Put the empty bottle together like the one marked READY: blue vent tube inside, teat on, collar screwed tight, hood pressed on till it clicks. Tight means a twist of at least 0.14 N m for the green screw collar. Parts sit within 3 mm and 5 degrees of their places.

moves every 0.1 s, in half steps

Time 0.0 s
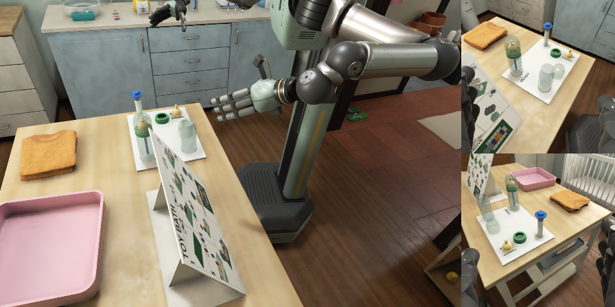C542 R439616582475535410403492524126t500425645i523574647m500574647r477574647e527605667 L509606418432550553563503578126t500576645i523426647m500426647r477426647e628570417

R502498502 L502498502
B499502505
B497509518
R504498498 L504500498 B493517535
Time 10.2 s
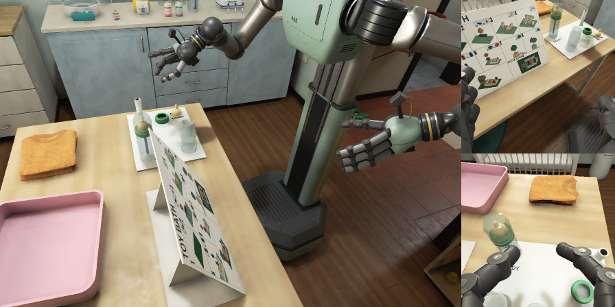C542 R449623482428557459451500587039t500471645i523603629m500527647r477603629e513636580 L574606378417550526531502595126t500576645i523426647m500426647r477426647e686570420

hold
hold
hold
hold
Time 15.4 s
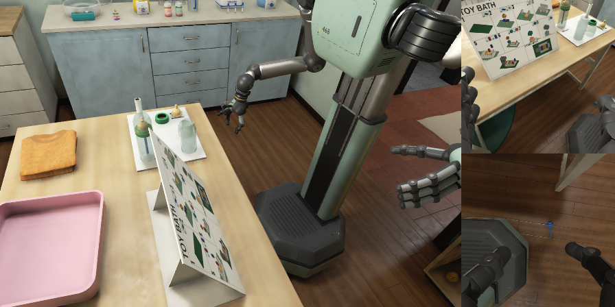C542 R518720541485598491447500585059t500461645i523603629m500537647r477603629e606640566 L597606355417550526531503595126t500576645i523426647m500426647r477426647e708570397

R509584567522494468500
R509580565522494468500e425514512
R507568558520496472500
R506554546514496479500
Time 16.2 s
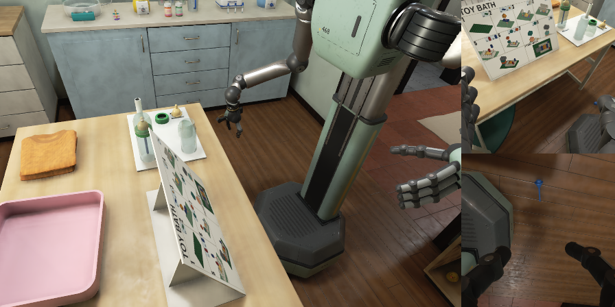C542 R521738556510599507443500582059t500461645i523603629m500537647r477603629e587644569 L597606355417550526531503595126t500576645i523426647m500426647r477426647e708570397

hold
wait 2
R500502500
R500504498
R498502500
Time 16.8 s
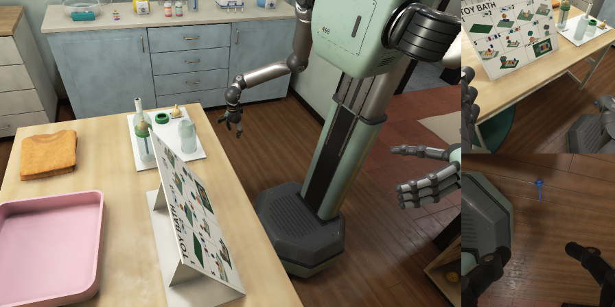C542 R521739555510599507443500582059t500461645i523603629m500537647r477603629e587644569 L597606355417550526531503595126t500576645i523426647m500426647r477426647e708570397

hold
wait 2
R500502500 L500500502
R500506500e498506502 L500504502e500506500
R500512502e498514500 L500512502e500514500
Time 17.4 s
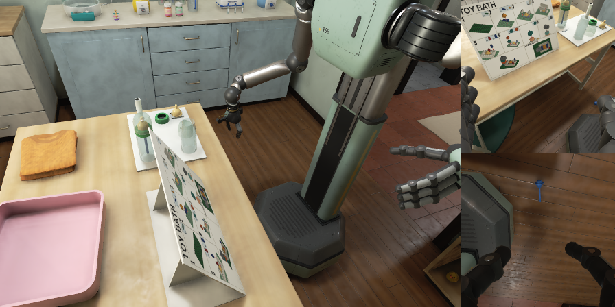C542 R521739555510599507443500582059t500461645i523603629m500537647r477603629e587644569 L597606355417550526531503595126t500576645i523426647m500426647r477426647e708570397

R500518502e500520500 L500518502e500520500
R500524500e500526498 L500524502e500526500
R500532500e500532498 L500530502e500532500
R500538500e500538500 L500536502e500538500
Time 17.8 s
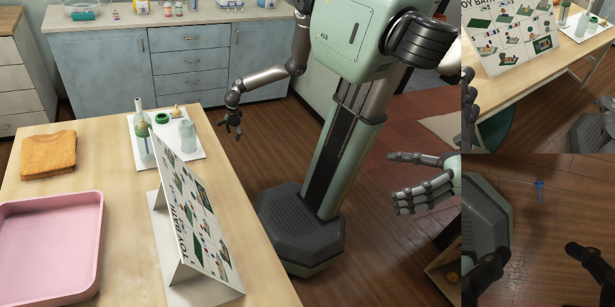C542 R521745555510599507443500582059t500461645i523603629m500537647r477603629e587649569 L597612355417550526531503595126t500576645i523426647m500426647r477426647e708576397

R500544502e498542502 L500542502e500542500
R500548502e498542502 L500544502e500542500
R500550502e496542502 L500548502e500542500
R500546502e498540502 L500544502e500542500
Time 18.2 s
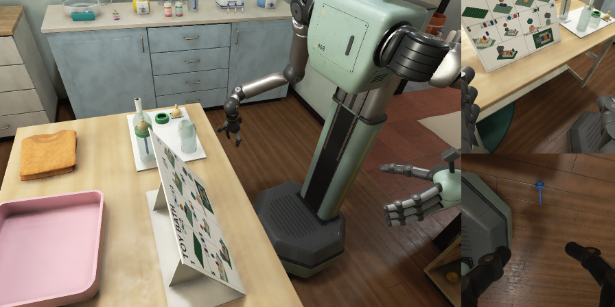C542 R521755555510599507443500582059t500461645i523603629m500537647r477603629e586659570 L597622355417550526531502595126t500576645i523426647m500426647r477426647e708585397

R500542502e500540500 L500540502e500542500
R500538500e500540500 L500538502e500540500
R500538500e500542500 L500538502e500540500
R500540502e500542500 L500538502e500542500
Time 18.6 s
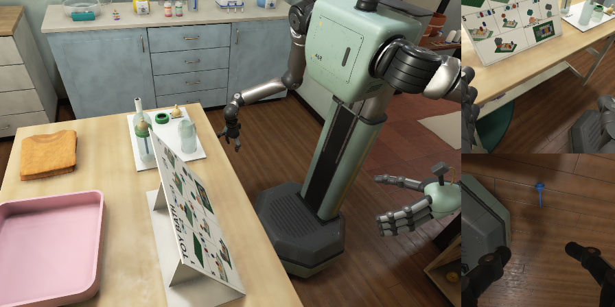C542 R521763555510599507443500582059t500461645i523603629m500537647r477603629e586667570 L597630355417550526531503595126t500576645i523426647m500426647r477426647e708594397

R500542502e500542500 L498540502e500542500
R500542500e500540500 L498540502e500540500
R500542500e500542500 L500540502e500540500
R500542502e500542500 L500540502e500542500
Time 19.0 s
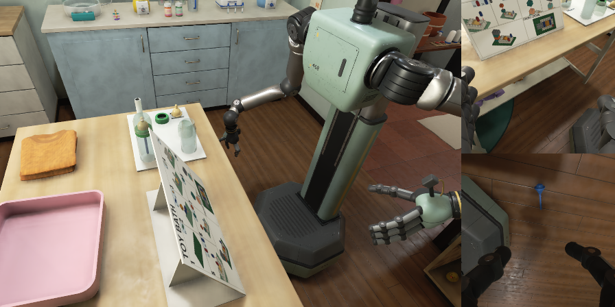C542 R521774555510599507443500582059t500461645i523603629m500537647r477603629e586676570 L597640355417550526531503595126t500576645i523426647m500426647r477426647e708603397

R500540502e500542500 L500540502e500542500
R500542502e500540500 L500540502e500542500
R500542500e498540500 L500540502e500540500
R500540500e500540500 L500538502e500540500
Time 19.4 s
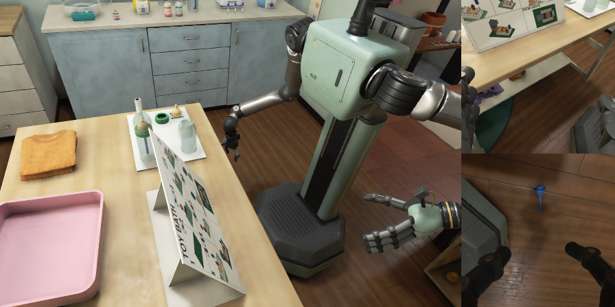C542 R521782555510599507443500582059t500461645i523603629m500537647r477603629e586685570 L597649355417550526531503595126t500576645i523426647m500426647r477426647e708612397

R500538500e500542500 L500538502e500540500
R500540500e502544498 L500538502e500542500
R500542502e500542500 L500540502e500542500
R500542502e500542500 L500542502e500542500
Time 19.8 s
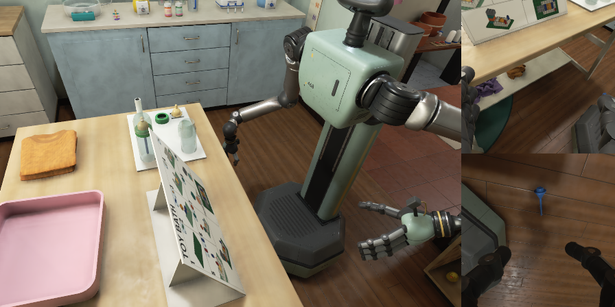C542 R521792555510599507443500582059t500461645i523603629m500537647r477603629e586695570 L597659355417550526531503595126t500576645i523426647m500426647r477426647e708621397

R500540502e500542500 L500540502e500542500
R500542500e500542500 L500540502e500542500
R500542500e500542500 L500540502e500544500
R500542500e498542500 L500540500e500542500
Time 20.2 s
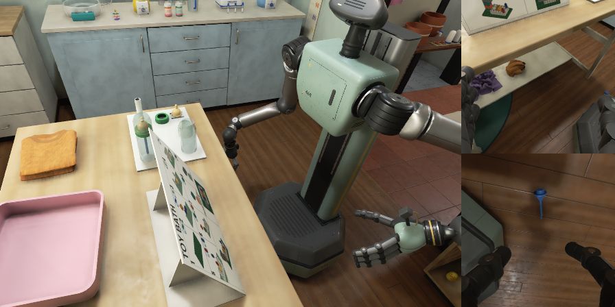C542 R521800555510599507443500582059t500461645i523603629m500537647r477603629e586704570 L597667355417550526531503595126t500576645i523426647m500426647r477426647e708630397

R500540500e500542498 L500540500e500542500
R500542502e500542500 L500540502e500540500
R500542500e500542500 L500540502e500542500
R500544502e500542500 L500542502e500544500
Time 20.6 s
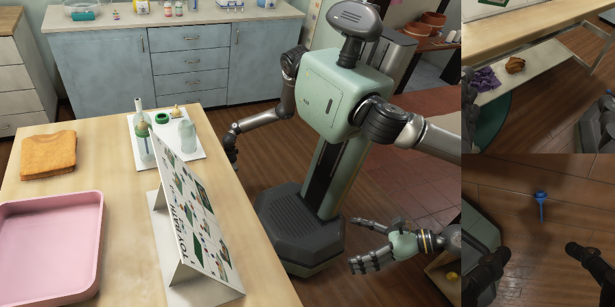C542 R521809555510599507443500582059t500461645i523603629m500537647r477603629e586713570 L597676355417550526531503595126t500576645i523426647m500426647r477426647e708639397

R500540500e500540500 L500540502e500542500
R500540500e500540500 L500538502e500540500
R500538500e500540500 L500536502e500540500
R500540502e500540500 L500538502e500540500
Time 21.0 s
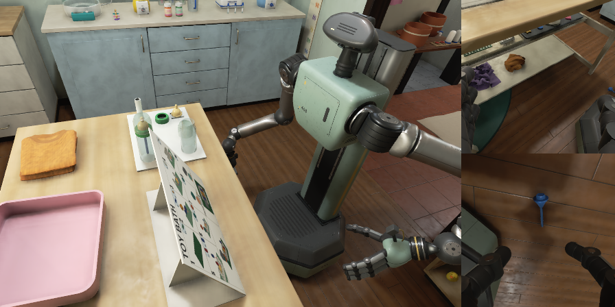C542 R521818555510599507443500582059t500461645i523603629m500537647r477603629e586722570 L597685355417550526531503595126t500576645i523426647m500426647r477426647e708648397

R500540502e500542498 L500538502e500540500
R500540500e500542498 L500538502e500540500
R500542500e500542500 L500540502e500542500
R500542500e500542500 L500540500e500542498
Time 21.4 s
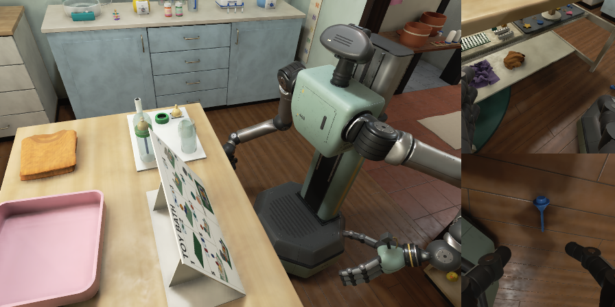C542 R521828555510599507443500582059t500461645i523603629m500537647r477603629e586731570 L597695355417550526531503595126t500576645i523426647m500426647r477426647e708657397

R500540500e500542500 L500538500e500540498
R500538500e502544498 L500538502e500542500
R500532502e504544496 L498532502e500542500
R500526502e504536496 L500524502e500536500
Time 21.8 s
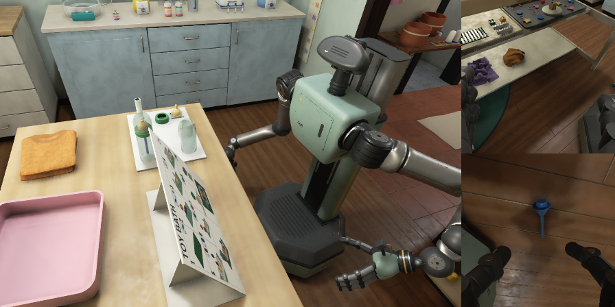C542 R521836555510599507443500582059t500461645i523603629m500537647r477603629e587740570 L597703355417550526531503595126t500576645i523426647m500426647r477426647e708666397

R500518500e500524498 L500516502e500522500
R500512500e498512500 L500512502e500512500
R500508500
hold
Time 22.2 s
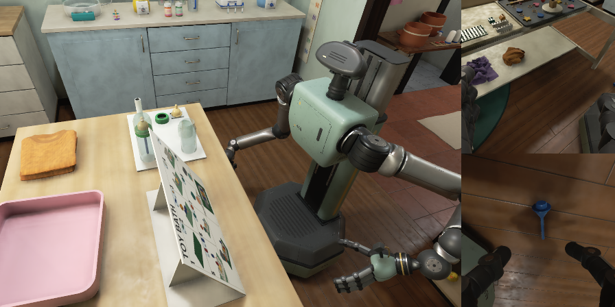C542 R521838556510599507443500582059t500461645i523603629m500537647r477603629e587744569 L597706355417550526531503595126t500576645i523426647m500426647r477426647e708670397

hold
hold
R500502500 L500502500
R500510500e500512498 L500510500e500512500
R500524500e500526498 L500524502e500526500
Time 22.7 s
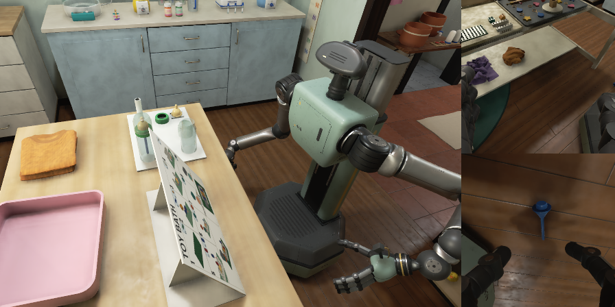C542 R521840555510599507443500582059t500461645i523603629m500537647r477603629e587744570 L597707355417550526531503595126t500576645i523426647m500426647r477426647e708671397

R500538500e500538500 L500536502e500538500
R500550500e496542502 L500546502e500542500
R500556502e494542504 L500554502e500544500
R500546502e498540502 L500546500e500542500
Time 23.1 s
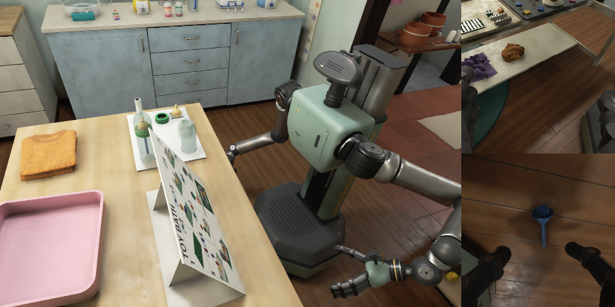C542 R521850555510599507443500582059t500461645i523603629m500537647r477603629e586753570 L597717355417550526531502595126t500576645i523426647m500426647r477426647e708679397

R500540500e500540500 L500540500e500540500
R500540500e500540500 L500538502e500540500
R500540500e500540500 L500538502e500540500
R500538500e500540500 L500538502e500540500
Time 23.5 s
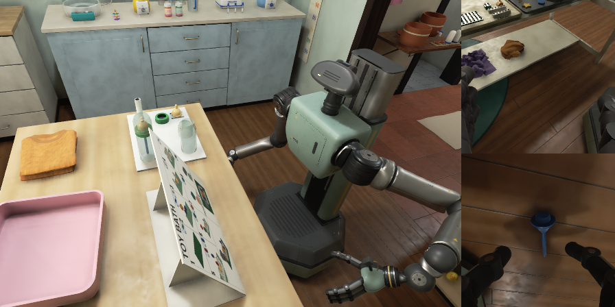C542 R521859555510599507443500582059t500461645i523603629m500537647r477603629e586762570 L597726355417550526531503595126t500576645i523426647m500426647r477426647e708688397

R500538500e500540500 L500538500e500540500
R500540502e500542500 L500538500e500540500
R500542502e500542500 L500538502e500542500
R500538500e502544498 L500536502e500542500
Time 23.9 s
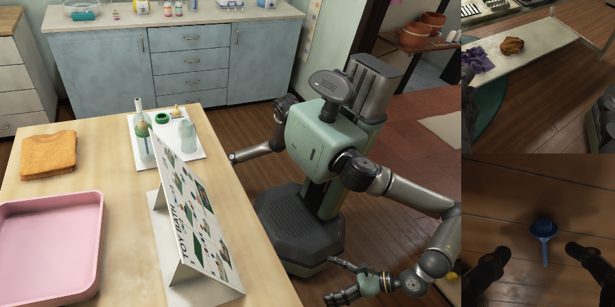C542 R521868555510599507443500582059t500461645i523603629m500537647r477603629e586771570 L597735355417550526531503595126t500576645i523426647m500426647r477426647e708697397

R500528500e506542494 L500526502e500540500
Re504524494 L500512502
hold
hold
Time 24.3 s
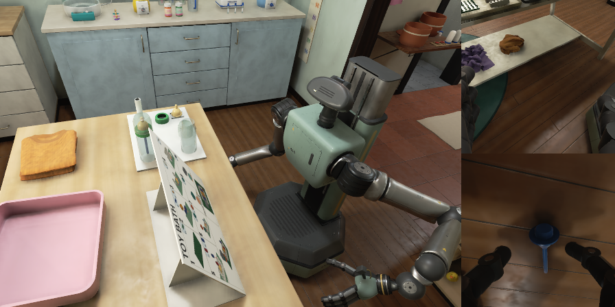C542 R521871556510599507443500582059t500461645i523603629m500537647r477603629e587776569 L597738355417550526531503595126t500576645i523426647m500426647r477426647e708702397

hold
R500502500
hold
R503514508
R505530516
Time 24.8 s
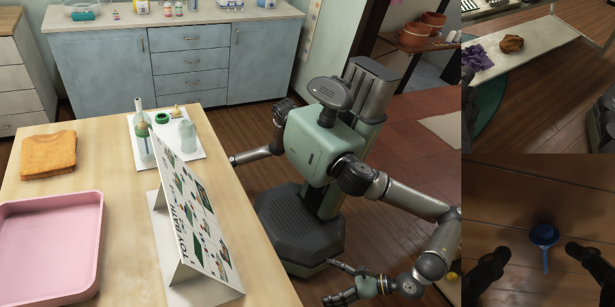C542 R521871556510599507443500582059t500461645i523603629m500537647r477603629e587776570 L597738355417550526531503595126t500576645i523426647m500426647r477426647e708702397

R506536520
R503534518500502500500
R503532512
R502526506
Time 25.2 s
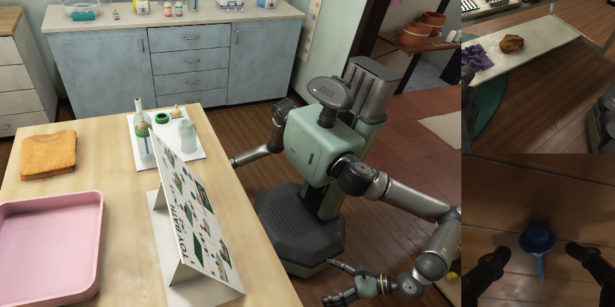C542 R522880559510599507444500583059t500461645i523603629m500537647r477603629e584775573 L597738355417550526531503595126t500576645i523426647m500426647r477426647e708702397

R504524504
R502524504t500501500m500499500
R502524502t500505500m500495500
R500522502t500508500m500492500
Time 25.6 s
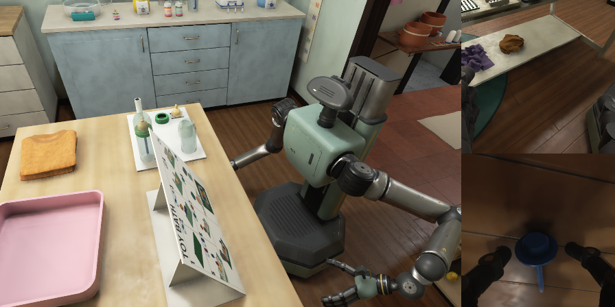C542 R523885560510599507444500583057t500462645i523603629m500536647r477603629e582775574 L597738355417550526531503595126t500576645i523426647m500426647r477426647e708702397

R500514502t500511500m500489500
Rt500502499m500497499
R502500500t500505499i500497503m500493498r500497503 L500498500
Rt500505499i500494505m500491498r500494505
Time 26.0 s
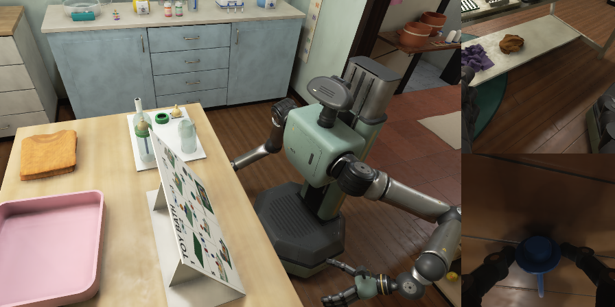C542 R523887560510599507444500583045t500468645i523602629m500530646r477602629e581775574 L597738355417550526531503595126t500576645i523426647m500426647r477426647e708702397

Rt500506499i500494505r500494505
Rt500506499i500494505r500494505
Rt500506499i500494505m500492499r500494505
R500484498i500494505r500494505
